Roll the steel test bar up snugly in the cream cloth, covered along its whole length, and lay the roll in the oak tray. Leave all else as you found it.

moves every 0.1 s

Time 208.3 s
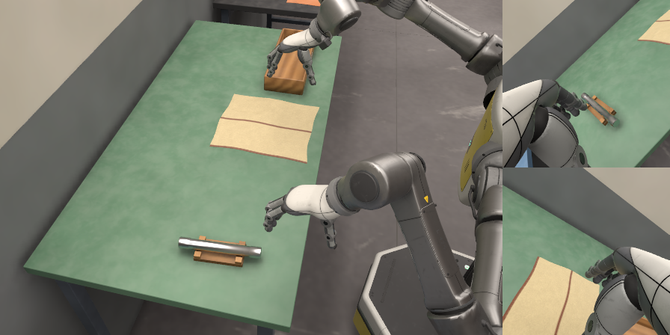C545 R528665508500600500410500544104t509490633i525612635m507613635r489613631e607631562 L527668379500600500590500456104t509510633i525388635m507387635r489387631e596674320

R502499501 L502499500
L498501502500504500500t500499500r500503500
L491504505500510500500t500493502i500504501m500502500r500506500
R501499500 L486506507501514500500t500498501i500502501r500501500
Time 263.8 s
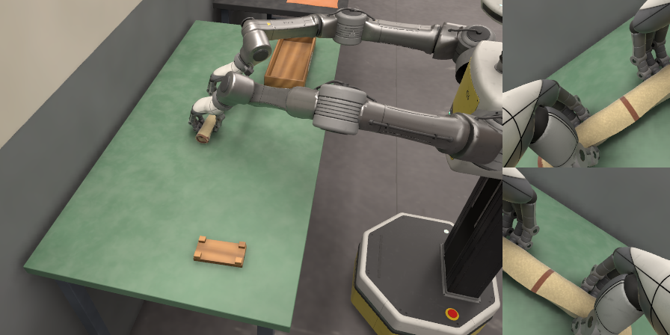C545 R475717550496599490403498522027t515527635i525570636m506569635r489568633e582666585 L466717516502599510594502466027t515469633i525426635m506427635r489428632e550641440

Rt505540485m500489496r500491497 Lt503469488r500507498
Rt505540485r500492497 Lt503467488i498523493m500511497r500507498
Rt505540485 Lt504466487m499511497
R501498500t505540485i497477492 L501499499t504466487
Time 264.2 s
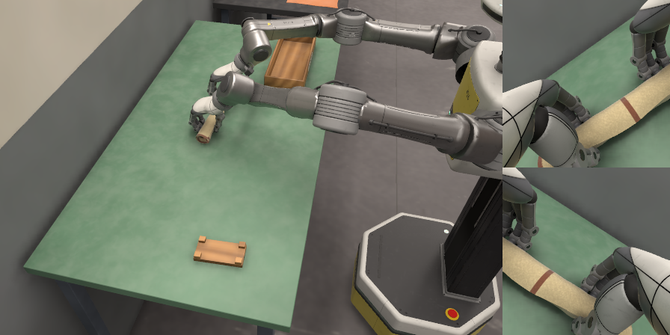C545 R475717549496599490403498523026t514526635i525569636m507568635r489568632e582666585 L466717516502599510594502466026t515471634i525428635m506429635r488430632e550641440

R501496500t505541484 L502497499t504465487i497522493m499511497
R502494500t505541484r500493498 L502495499t504465487
R502490500t505541484 L502490500t504464486i498522493m500511496r500506498
R502484500t505542484i496476491 L502484500t504463486i498523493
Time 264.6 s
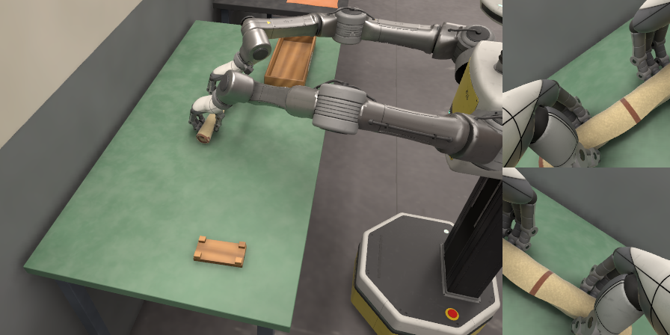C545 R475716550496599490403498523027t514526635i526569636m507569636r489568632e582666585 L466716516502599510594501466027t515472634i524428636m506429635r488430632e550640440

R502478500t505542484m499488495r500492497 L502477499t504463486e502492504
R502473500t505542484 L502473499t504462485i498523492m500512496
R502473500t505543484i498476491 L502473500t505462485
R502476500t505543484r500493498 L502476500t505461485i498524492
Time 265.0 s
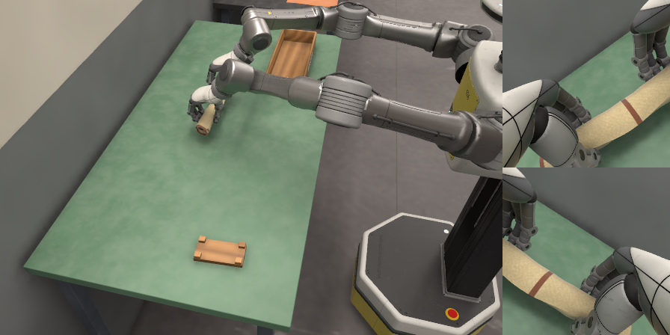C545 R475706550496599490403498522027t514525635i525568636m506568636r489567632e582661585 L466706516502599510594502466027t515472634i525429636m507430636r488431631e552636440

R502482500t505543483 L502483499t505461485
Rt506544483 Lt505460485
Rt505543484 Lt505460484m499513495
Rt505543484 L502496500t505460484
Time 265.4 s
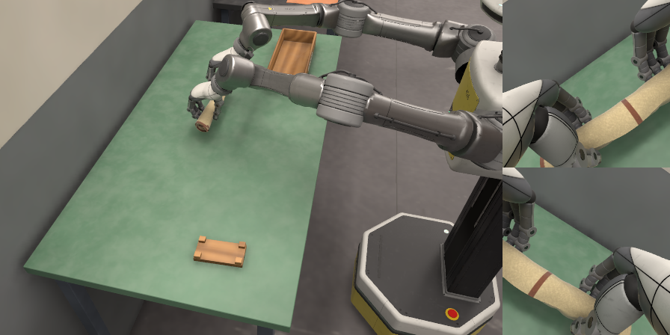C545 R475704550496599490403498523027t514525635i527568636m506568636r488567632e582659585 L466704515502599510594502466027t515473635i526429636m507430636r488431631e552634439

Rt505543484 Lt505459484i497524491
Rt505541485i495478492m500489496 L502496500t505459484
R502496499t505541485 Lt505459484
Rt505542485 Lt505459484
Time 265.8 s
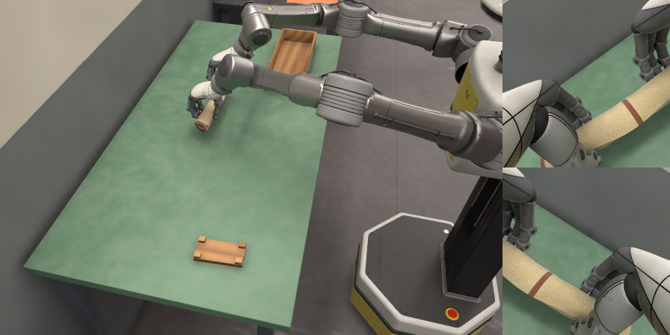C545 R475704550496599490403498522027t514524635i524568636m506568636r488567632e582659585 L466703515502599510594502466027t515473635i526429636m507430636r488432631e552634439

Rt505541486i498478492 Lt505459484
Rt505541486 Lt505459484
Rt505541486 Lt505459484
Rt505538488i497480493m500490496 Lt505459484
